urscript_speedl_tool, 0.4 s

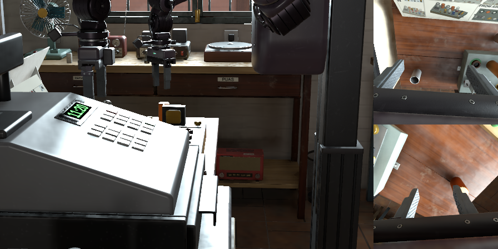R -88 399 2049, 0 100 -1, -57 1 82, 59. L -210 297 1370, 0 100 0, 9 0 100, 110. Base. Camera 561, 0 26 97, 100 0 0

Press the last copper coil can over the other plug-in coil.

speedl(in_tool([-0.106, 0.138, 0.056, 0.02, 0.00, 0.32]), a=5) # right
rq_move(117) # right
speedl(in_tool([0.000, 0.002, -0.001, 0.00, 0.00, 0.00]), a=5) # left
rq_move(0) # left
set_base([0.000, 0.000, 0.000])
